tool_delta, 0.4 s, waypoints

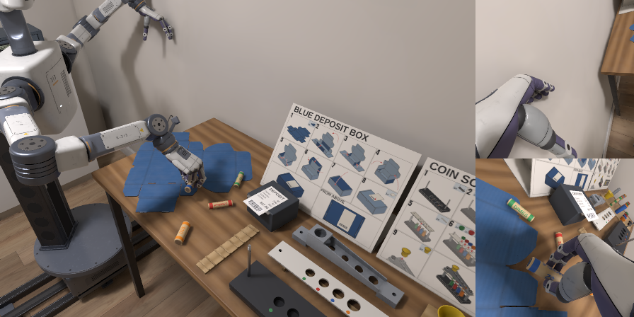R -150 712 864, 0 100 0, 95 0 -32, 16, tips 15 30 124, 24 61 126, 6 61 125, -10 41 56, -22 41 51. L -372 460 1604, 6 99 -12, -100 6 3, 96, tips 15 12 123, 21 -106 124, 4 -106 125, -12 -106 122, -23 -98 105. Base. Camera 1553, 0 58 81, 100 0 0

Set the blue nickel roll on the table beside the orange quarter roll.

R410561506500501460485t502519494i498489496m499492497r500501500l500500500 L476489497502500493500t500500500i500500500m500500500r484488495l480476481 B500500500
